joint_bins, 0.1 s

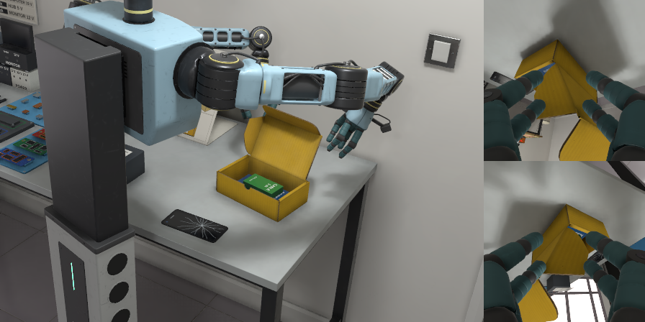R joints 84 35 -102 54 -61 90 -22, 522 -234 175, -36 31 -88, -78 -62 10, 43, tips 18 -30 131, 19 30 131, -19 30 131, -19 -30 131. L joints 67 16 -70 58 -87 92 8, 506 42 168, -34 -35 -87, 84 -53 -11, 44, tips 19 30 131, 19 -30 131, -19 -30 131, -19 30 131. Torso joints 791. Base. Camera -771 -1086 986, 64 59 -50, 70 -72 5

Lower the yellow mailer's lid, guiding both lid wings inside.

128 127 128 127 128 128 128 100 128 128 128 128 128 128 128 128 128 128 128 128 128 128 128 127 128 128 128 101 128 128 128 128 128 128 128 128 128 128 128 128 128 128 128 128
